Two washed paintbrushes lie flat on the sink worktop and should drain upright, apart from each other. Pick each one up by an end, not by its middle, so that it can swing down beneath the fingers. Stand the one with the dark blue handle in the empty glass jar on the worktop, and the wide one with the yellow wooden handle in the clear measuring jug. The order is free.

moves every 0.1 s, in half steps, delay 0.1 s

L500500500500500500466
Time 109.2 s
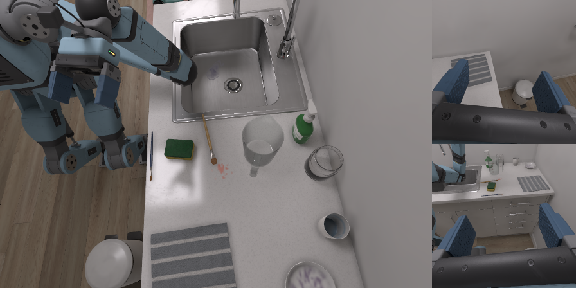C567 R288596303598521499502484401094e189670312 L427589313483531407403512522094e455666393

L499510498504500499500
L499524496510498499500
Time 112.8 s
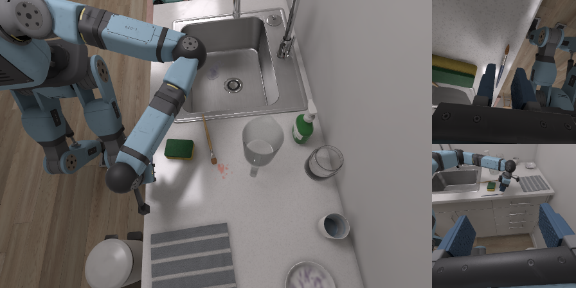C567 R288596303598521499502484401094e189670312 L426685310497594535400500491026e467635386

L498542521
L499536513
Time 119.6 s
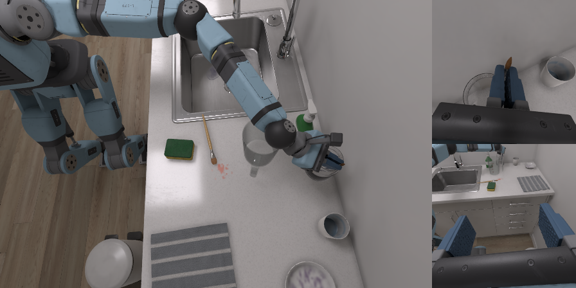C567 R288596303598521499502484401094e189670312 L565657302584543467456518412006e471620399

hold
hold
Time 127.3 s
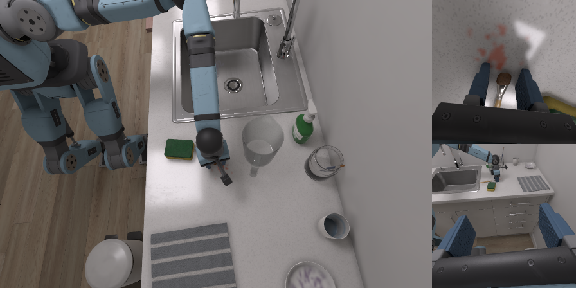C567 R288596303598521499502484401094e189670312 L481695319500600500403500476040e471604408

hold
hold
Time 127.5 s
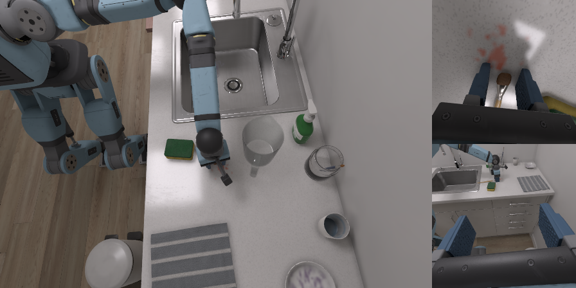C567 R288596303598521499502484401094e189670312 L481695319500600500403500476019e471604408

hold
hold
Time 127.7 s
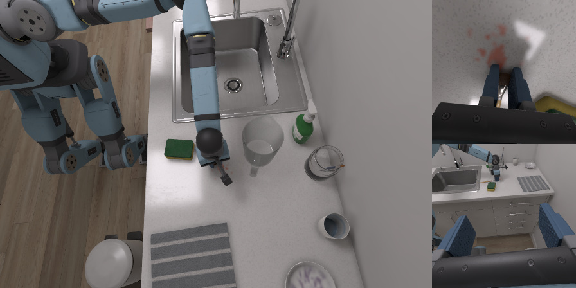C567 R288596303598521499502484401094e189670312 L481695319500600500403500476017e471604408

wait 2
L500488500
L500472500
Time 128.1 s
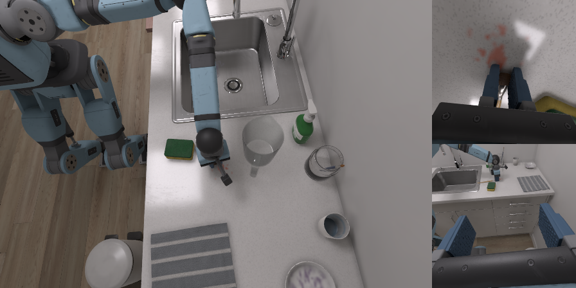C567 R289596303598521499502484401094e189670312 L481694319500600500403500476017e471604409

L502454499498500499500
L502438499493500498500
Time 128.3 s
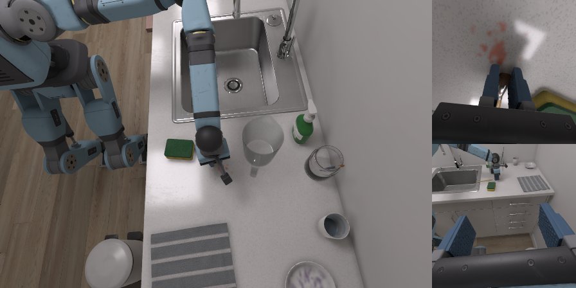C567 R289596303598521499502484401094e189670312 L482689319501600499403501476017e471601410

L505424496482498495500
L509416494473496493500
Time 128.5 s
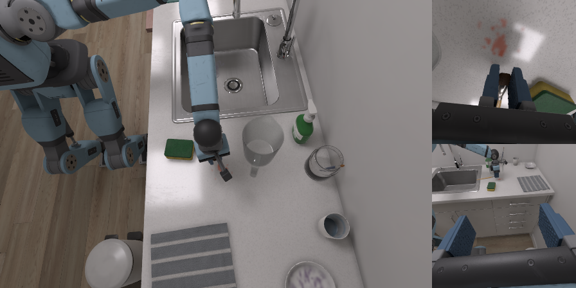C567 R289596303598521499502484401094e189670312 L482681319503600493403501475017e469594413

L511410493468496490500e481434551
L511406493466496489500
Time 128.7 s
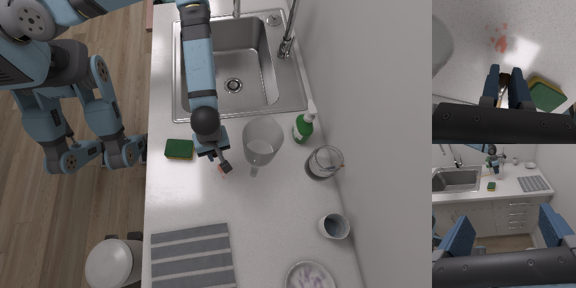C567 R288596303598521499502484401094e189670312 L483670318507598481404502473017e467587418

L513406494466496489500
L513406494466496489500
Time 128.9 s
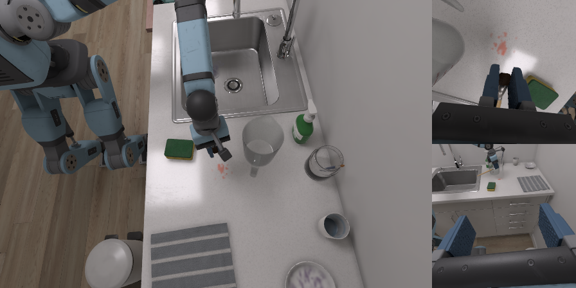C567 R288596303598521499502484401094e189670312 L485660317512594468404503471017e464580424

L514404492464496489500
L519404493464496489500
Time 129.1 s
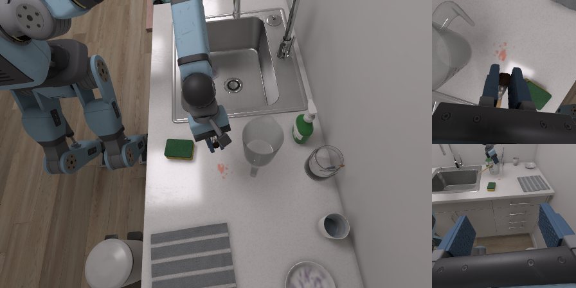C567 R288596303598521499502484401094e189670312 L486649316517588456405503469017e461575430

L525406493466496489500
L531408494466496489500
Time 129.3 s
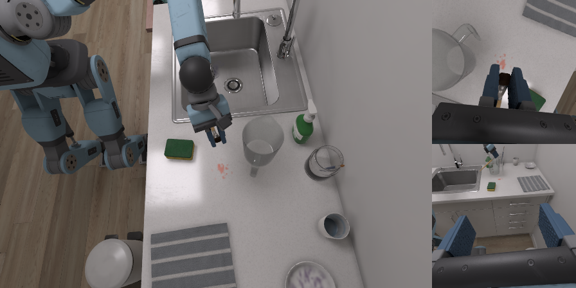C567 R288596303598521499502484401094e189670312 L489638316522581445406503467017e458572435

L538410494466496489500
L544412492466496489500
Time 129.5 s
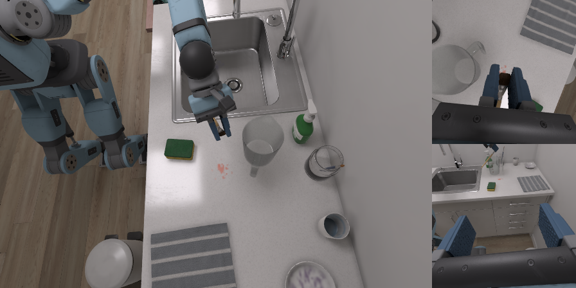C567 R288596303598521499502484401094e189670312 L493628315526572435406503466017e456571439

L556418493466496489500
L564428493464496489500e501526520
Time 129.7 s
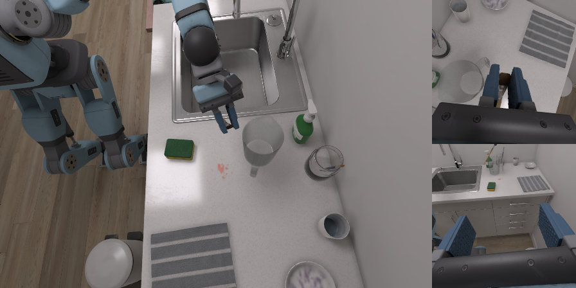C567 R288596303598521499502484401094e189670312 L499619314530561427407502464017e455572442

L575442492466496489500e508536514
L579454493468496488500e513540503
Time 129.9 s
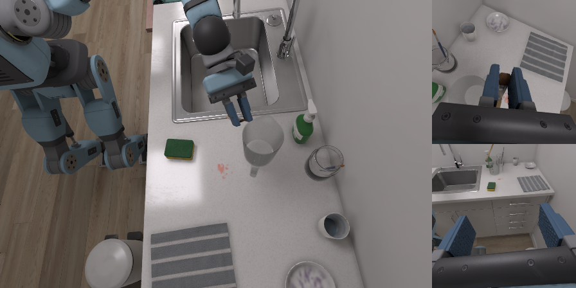C567 R288596303598521499502484401094e189670312 L507612314533550420407501462017e456576444

L575468494470496489500
L567482494475496490500
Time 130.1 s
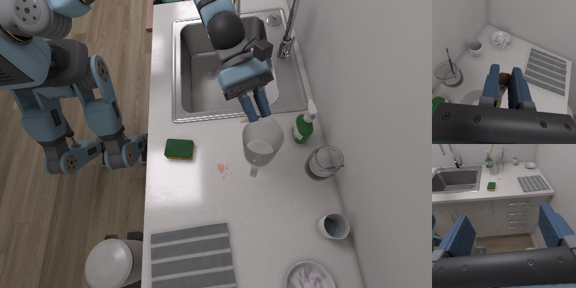C567 R288596303598521499502484401094e189670312 L515608313536539415408501461017e458581443

L555492495484498494500
L541498497491498496500
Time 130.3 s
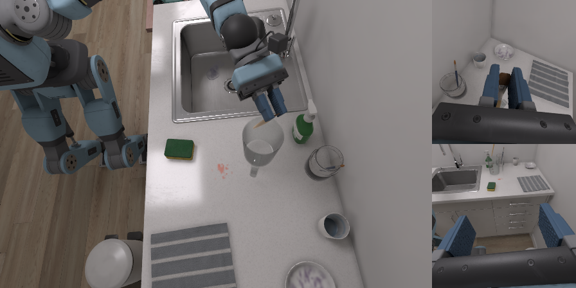C567 R288596303598521499502484401094e189670312 L522607312538532413408500460017e460586442

L523500500
hold
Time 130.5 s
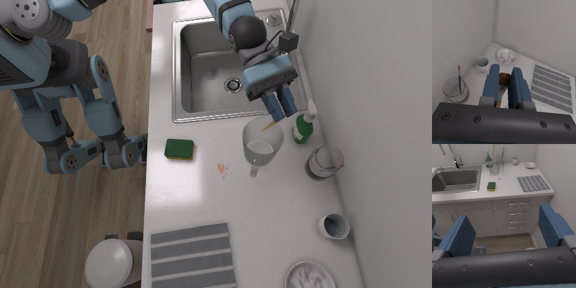C567 R289596303598521499502484401094e189670312 L525607312539530413409500460017e461588442

hold
hold
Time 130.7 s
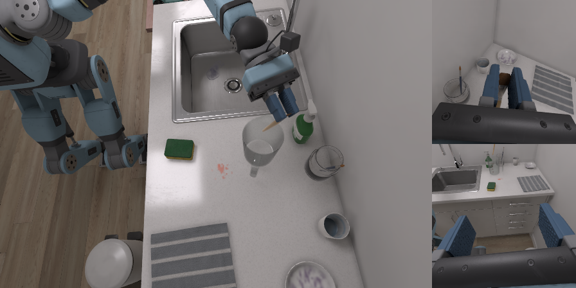C567 R288596303598521499502484401094e189670312 L525607312539530413409501459017e461588442

L502516499
L502534499
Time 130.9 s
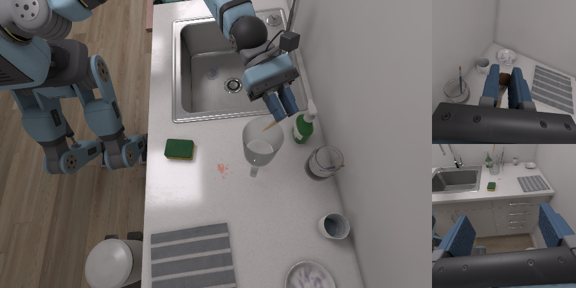C567 R288596303598521499502484401094e189670312 L525608312539530413409501459017e461588441

L501550498498500501500
L501564498
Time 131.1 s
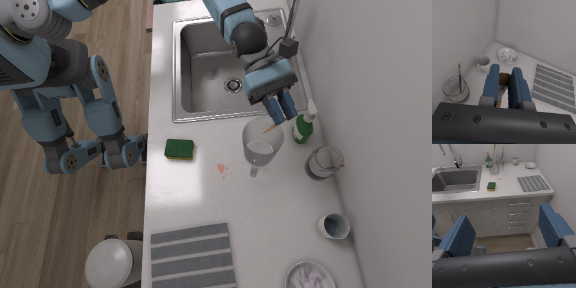C567 R288596303598521499502484401094e189670312 L525614312539529413409500459017e461589441

L501580498498500499500
L501590498
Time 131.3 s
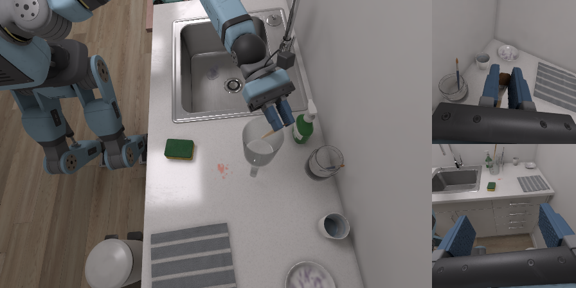C567 R288596303598521499502484401094e189670312 L525622312539528412409500459017e462590440

L503592497
L503586497
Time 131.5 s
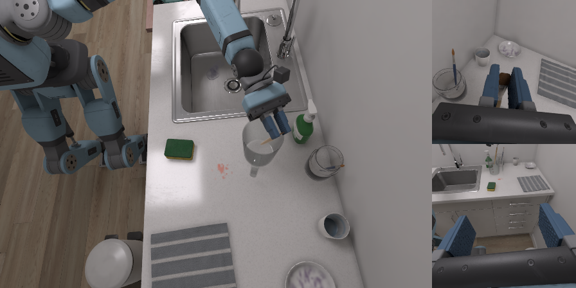C567 R288596303598521499502484401094e189670312 L525633312539528412409500459017e463594438

L501574498e511554495
L502560499500500500500e508554498
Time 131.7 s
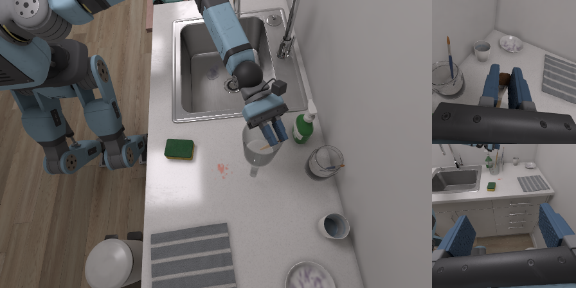C567 R288596303598521499502484401094e189670312 L526641312539528412409500459017e464600438

L501542498e504538499
L502528499e503520495
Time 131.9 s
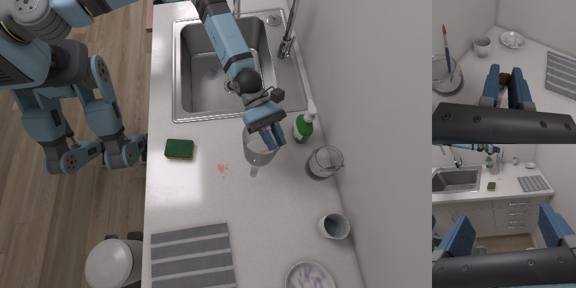C567 R289595303598521499502484401094e189670312 L526646311539528412409500459017e465604437

L500514500e501512502
Le500502500
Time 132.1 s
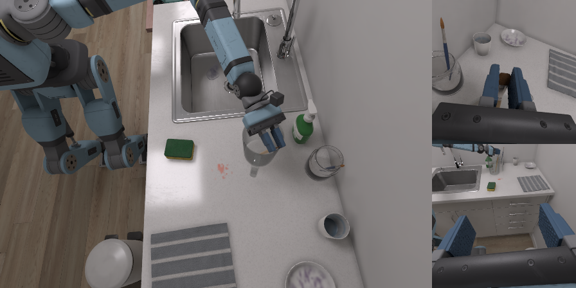C567 R288596303598521499502484401094e189670312 L526648311539528412409500460017e465606437

hold
hold
